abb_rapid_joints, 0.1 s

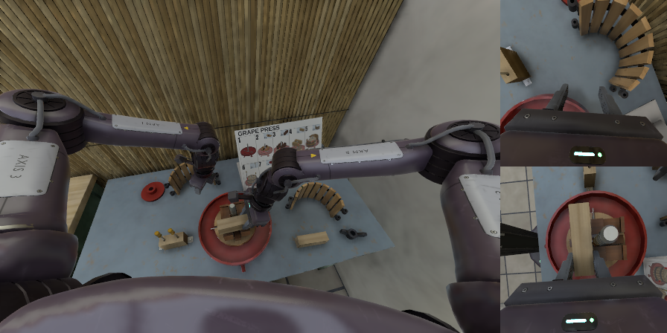R joints 91 22 -110 113 -51 1 -111, 340 48 170, -13 35 -93, 94 33 0, 33. L joints 98 34 -123 98 -73 -8 -130, 479 245 142, 7 28 -96, 97 -22 1, 57. Torso joints 808. Base. Camera 131 8 733, 62 6 -78, 10 -99 0
T_ROB_R: MoveAbsJ [91.2,22.4,-110.2,112.5,-50.6,1.4,-111.2], vmax, fine, tool0;
T_ROB_R: g_MoveTo 33.4;
T_ROB_L: MoveAbsJ [98.3,34.2,-123.3,98.2,-73.2,-8.3,-129.5], vmax, fine, tool0;
T_ROB_L: g_MoveTo 57.3;
Set_torso [807.8];
Set_base [0.0,0.0,0.0];

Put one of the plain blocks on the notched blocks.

T_ROB_R: MoveAbsJ [90.6,22.1,-110.7,112.1,-50.3,0.5,-111.5], vmax, fine, tool0;
T_ROB_R: g_MoveTo 23.7;
T_ROB_L: MoveAbsJ [98.3,34.1,-123.3,98.1,-73.2,-8.2,-129.6], vmax, fine, tool0;
Set_base [-0.1,0.0,0.0];
